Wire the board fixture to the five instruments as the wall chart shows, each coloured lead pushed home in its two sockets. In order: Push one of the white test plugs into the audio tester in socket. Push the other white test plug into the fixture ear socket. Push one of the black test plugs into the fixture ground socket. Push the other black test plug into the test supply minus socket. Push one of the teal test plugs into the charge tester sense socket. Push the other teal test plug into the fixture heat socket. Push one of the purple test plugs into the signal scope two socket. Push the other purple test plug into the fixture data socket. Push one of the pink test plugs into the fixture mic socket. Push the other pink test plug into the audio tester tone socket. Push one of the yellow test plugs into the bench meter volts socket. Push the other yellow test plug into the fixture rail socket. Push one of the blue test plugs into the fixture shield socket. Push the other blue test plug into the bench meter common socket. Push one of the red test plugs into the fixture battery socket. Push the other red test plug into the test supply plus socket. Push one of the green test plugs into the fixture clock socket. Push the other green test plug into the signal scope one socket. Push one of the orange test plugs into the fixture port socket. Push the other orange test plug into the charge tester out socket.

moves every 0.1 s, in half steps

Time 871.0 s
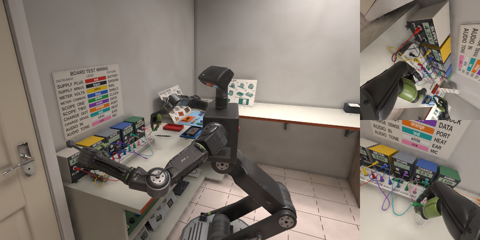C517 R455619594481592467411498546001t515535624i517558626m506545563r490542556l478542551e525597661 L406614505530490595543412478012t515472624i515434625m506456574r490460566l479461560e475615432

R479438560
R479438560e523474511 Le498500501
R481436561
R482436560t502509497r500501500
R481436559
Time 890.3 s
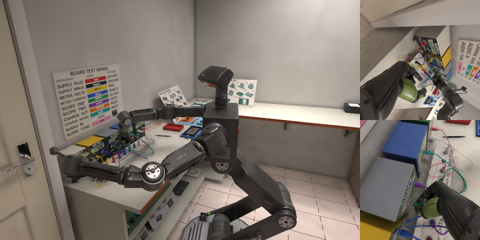C517 R398639569438577485541548577001t513535625i516558627m506544567r490542559l478541554e479597597 L398614490530491595542412478012t515472624i515434625m506456574r490460566l479461560e471611437

R503502508r500499501l501500501
Ri501491497
R501498502
R500498503
hold
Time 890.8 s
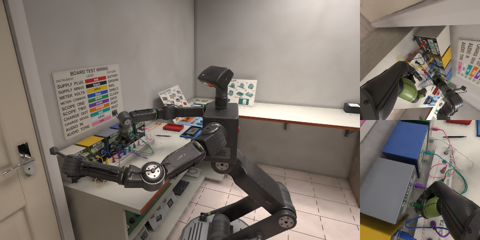C517 R397639570438577485541548577001t512535625i516557627m506544567r490541560l479541554e479597598 L398614490530491595542412478012t515472624i515434625m506456574r490460566l479461560e471611437

R500498503
R498498504
R498496504
R503498500t504509498i502491497
Rr500500499
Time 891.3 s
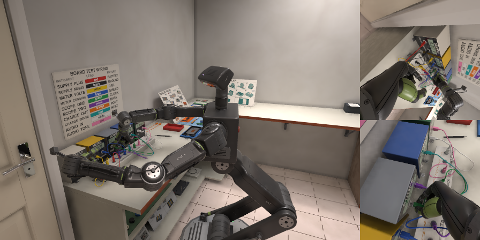C517 R397639570438577485541548577001t513535625i516557626m506544567r490541560l479541554e479597597 L398614490530491595542412478012t515472624i515434625m506456574r490460566l479461560e471611437

hold
Ri501491497l500500499
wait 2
Ri501492498
Rl500500501
Rr500500501
